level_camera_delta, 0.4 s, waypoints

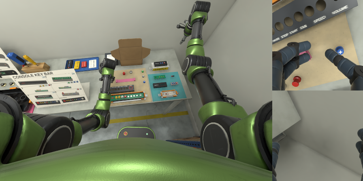R 374 527 754, 14 71 70, 14 -71 69, 126, tips 0 -75 146, 12 74 147, -12 74 147. L -230 758 460, 6 100 -4, -92 7 39, 24, tips 0 21 146, 12 -20 146, -12 -20 147. Camera 835, 0 90 43, 100 0 0

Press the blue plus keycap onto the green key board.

R500500500t500500500i500500500m500500500 L455522543501482501500t500500500i500500500m500501500
